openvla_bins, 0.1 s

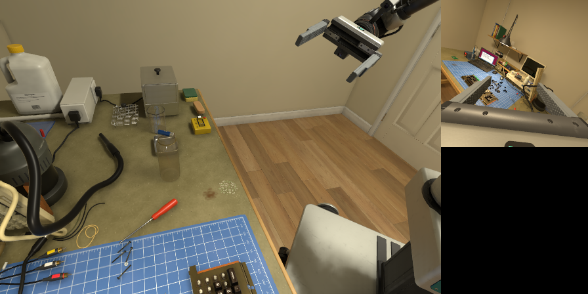R 232 -197 505, -69 51 -51, -69 -67 27, 128. Camera 582, 7 -77 -63

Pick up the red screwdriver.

128 128 128 128 128 128 175
